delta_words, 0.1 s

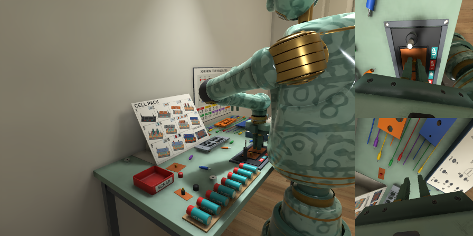R 344 231 1179, 0 100 1, 100 0 5, 22. L 361 357 865, -1 100 0, 54 0 -84, 11. Base. Camera 388, -1 22 97, 100 5 0

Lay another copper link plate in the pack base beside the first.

R right 0 L left 1 down 2 close 11 B500500500
